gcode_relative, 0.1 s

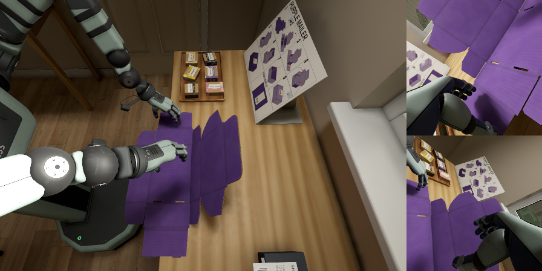R 522 -69 989, 13 2 -99, 83 54 12, 62, tips 13 5 105, 18 87 105, 3 73 105, -10 72 102. L 486 178 824, 2 -4 -100, -95 31 -3, 71, tips 13 1 105, 18 -81 106, 3 -83 106, -10 -82 102. Base. Camera 599 -265 1476, 3 48 -88, 100 -7 0

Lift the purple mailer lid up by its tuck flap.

T1 G91 G1 X-3.0 Y-0.7 Z-9.2 A-0.2 B0.6 C3.2 S47.9
T1 M100 (thumb) 0.0 11.8 -1.0
T1 M100 (index) 0.0 -7.5 0.6
T1 M100 (middle) 0.0 -3.5 -1.0
T2 G91 G1 X-4.5 Y-1.5 Z3.0 A-0.4 B-1.1 C-0.7 S66.2
T2 M100 (thumb) 0.0 -1.6 0.3
T2 M100 (middle) 0.0 1.3 0.0
T2 M100 (ring) 0.0 1.9 0.0
